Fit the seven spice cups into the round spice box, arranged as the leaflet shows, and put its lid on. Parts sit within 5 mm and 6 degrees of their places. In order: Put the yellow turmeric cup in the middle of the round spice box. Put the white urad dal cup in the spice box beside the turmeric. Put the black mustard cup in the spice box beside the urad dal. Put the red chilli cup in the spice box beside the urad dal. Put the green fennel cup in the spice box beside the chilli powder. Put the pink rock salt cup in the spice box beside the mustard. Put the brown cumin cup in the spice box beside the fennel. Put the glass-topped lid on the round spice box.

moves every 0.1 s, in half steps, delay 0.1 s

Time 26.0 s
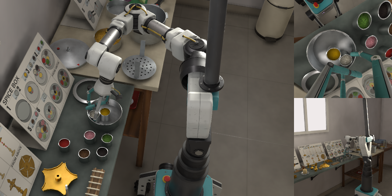C549 R473855532481598492408480466070t500553655i531518699m470518699e510791623

R525476414501526503500e429490429
R530488396500530504500
R533494388500530504500
R534498386500530504500
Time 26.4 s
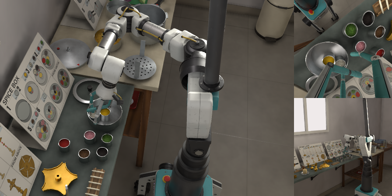C549 R476850521479598495405478478070t500553655i531518699m470518699e499789612

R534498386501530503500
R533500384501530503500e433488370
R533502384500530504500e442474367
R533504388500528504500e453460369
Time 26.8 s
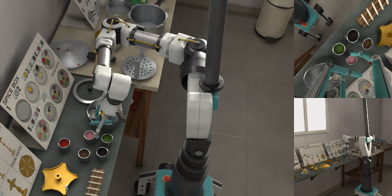C549 R480850503477597499403477495070t500553655i531518699m470518699e486789590

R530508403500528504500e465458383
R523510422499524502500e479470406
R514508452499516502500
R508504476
